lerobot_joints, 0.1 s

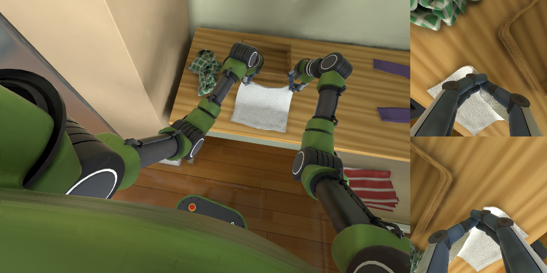R joints -1 36 69 34 -70 125, 755 -145 862, 17 4 -98, -60 -79 -13, 0, tips 0 -9 142, 12 -6 144, -12 0 145. L joints -14 30 80 10 -63 158, 718 55 862, 18 4 -98, 83 -55 13, 0, tips 0 11 143, 12 6 142, -12 -3 147. Torso joints 560. Base. Head 21 65. Camera 92 21 1543, 39 15 -91, 36 -93 0
{"right_j1.pos": -1.2, "right_j2.pos": 35.9, "right_j3.pos": 69.3, "right_j4.pos": 33.6, "right_j5.pos": -70.3, "right_j6.pos": 125.3, "right_grip.pos": 0, "right_thumb_x.pos": 0.0, "right_thumb_y.pos": -8.7, "right_thumb_z.pos": 141.8, "right_index_x.pos": 11.5, "right_index_y.pos": -6.1, "right_index_z.pos": 143.6, "right_middle_x.pos": -11.5, "right_middle_y.pos": -0.1, "right_middle_z.pos": 144.8, "left_j1.pos": -14.1, "left_j2.pos": 29.5, "left_j3.pos": 80.2, "left_j4.pos": 9.7, "left_j5.pos": -62.6, "left_j6.pos": 157.7, "left_grip.pos": 0, "left_thumb_x.pos": 0.0, "left_thumb_y.pos": 10.9, "left_thumb_z.pos": 142.7, "left_index_x.pos": 11.5, "left_index_y.pos": 6.2, "left_index_z.pos": 141.9, "left_middle_x.pos": -11.5, "left_middle_y.pos": -3.1, "left_middle_z.pos": 147.0, "t1.pos": 560.2, "forward.pos": 0.0, "left.pos": 0.0, "turn_left.pos": 0.0, "pan.pos": 20.9, "tilt.pos": 65.1}

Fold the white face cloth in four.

{"right_j1.pos": -1.2, "right_j2.pos": 35.9, "right_j3.pos": 69.4, "right_j4.pos": 33.6, "right_j5.pos": -70.3, "right_j6.pos": 125.3, "right_grip.pos": 0, "right_thumb_x.pos": 0.0, "right_thumb_y.pos": 13.1, "right_thumb_z.pos": 128.7, "right_index_x.pos": 11.5, "right_index_y.pos": -22.5, "right_index_z.pos": 132.8, "right_middle_x.pos": -11.5, "right_middle_y.pos": -19.1, "right_middle_z.pos": 133.1, "left_j1.pos": -14.3, "left_j2.pos": 29.6, "left_j3.pos": 80.2, "left_j4.pos": 9.2, "left_j5.pos": -62.6, "left_j6.pos": 158.4, "left_grip.pos": 0, "left_thumb_x.pos": 0.0, "left_thumb_y.pos": -13.8, "left_thumb_z.pos": 128.5, "left_index_x.pos": 11.5, "left_index_y.pos": 18.5, "left_index_z.pos": 133.7, "left_middle_x.pos": -11.5, "left_middle_y.pos": 23.1, "left_middle_z.pos": 131.3, "t1.pos": 560.2, "forward.pos": 0.0, "left.pos": 0.0, "turn_left.pos": 0.0, "pan.pos": 20.9, "tilt.pos": 65.1}
